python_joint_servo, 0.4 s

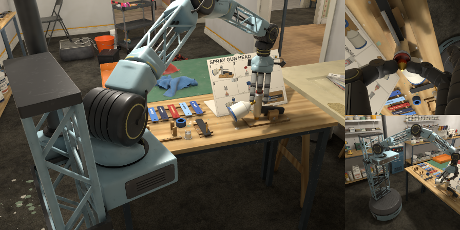R joints -33 62 -27 62 27 62 140, 871 299 973, -1 0 -100, -70 -72 1, 13, tips 0 -20 157, 30 94 176, 0 16 160, -30 100 174. Torso joints 592. Base. Camera -149 -696 1628, 42 76 -49, 87 -50 -4
arm.servo_j([-0.573, 1.077, -0.463, 1.083, 0.469, 1.088, 2.450])
arm.gripper.move(0.013)
arm.move_thumb(0.000, -0.020, 0.157)
arm.move_index(0.030, 0.094, 0.176)
arm.move_middle(0.000, 0.016, 0.160)
arm.move_ring(-0.030, 0.100, 0.174)
torso.move(0.592)
base.move(0.000, 0.000, 0.000)

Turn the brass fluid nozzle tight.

arm.servo_j([-0.570, 1.076, -0.454, 1.083, 0.460, 1.087, 2.415])
arm.gripper.move(0.015)
arm.move_thumb(0.000, -0.021, 0.157)
arm.move_middle(0.000, 0.017, 0.160)
arm.move_ring(-0.030, 0.100, 0.175)
